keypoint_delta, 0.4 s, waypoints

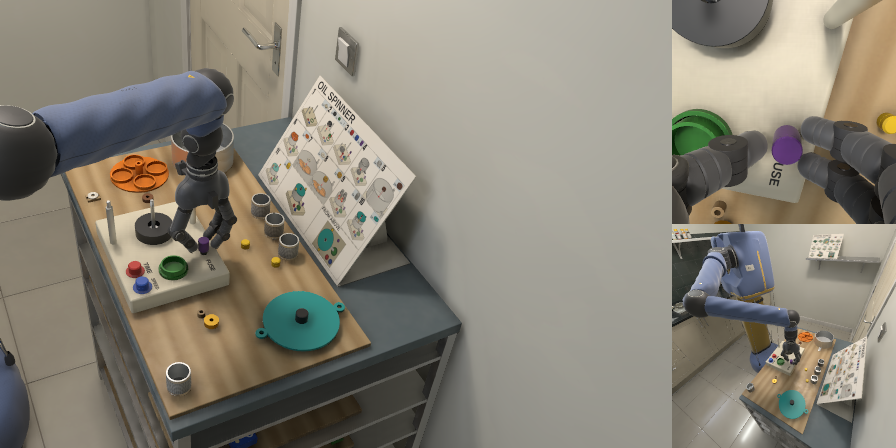R -165 1050 1124, -1 100 0, 79 1 62, 24, tips 0 -24 176, 15 22 177, -15 22 178. Base. Camera 1141, 7 65 75, 99 -11 0

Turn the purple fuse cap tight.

R502500499528500479470500521t500500500i500501500m500501500 B500500500
